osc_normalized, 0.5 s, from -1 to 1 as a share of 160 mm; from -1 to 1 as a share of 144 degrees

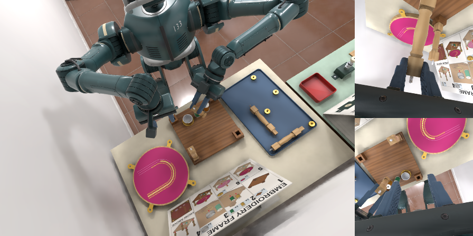R 488 -93 347, 0 0 -100, 0 -100 0, 48. L 434 26 244, 39 -65 -65, 84 55 -4, 23. Base. Camera 785 -4 982, -42 -6 -91, 27 95 -18

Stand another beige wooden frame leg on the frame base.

[0.000, 0.000, 0.000, 0.000, 0.000, 0.000, 0.12, -0.456, -0.577, -0.074, -0.085, -0.056, -0.123, 1.00, 0.000, 0.000, 0.000]
